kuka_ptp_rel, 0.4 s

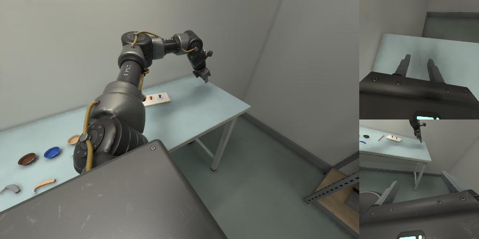R joints 75 43 -37 117 -64 15 -115, 505 -103 1031, 19 91 -38, 90 0 43, 110. L joints 117 63 -120 76 -56 -10 -84, 646 642 873, 57 27 -78, 2 -95 -31, 45. Torso joints 544. Camera 95 70 1245, 40 61 -68, 84 -54 0

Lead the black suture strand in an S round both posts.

R: PTP_REL {A1 -0.01, A2 -0.05, A3 -0.06, A4 -0.10, A5 -0.01, A6 -0.02, A7 -0.09}
L: PTP_REL {A1 7.80, A2 3.04, A3 2.20, A4 10.40, A5 -10.57, A6 -2.72, A7 5.61}
L: GRIP(64.2)
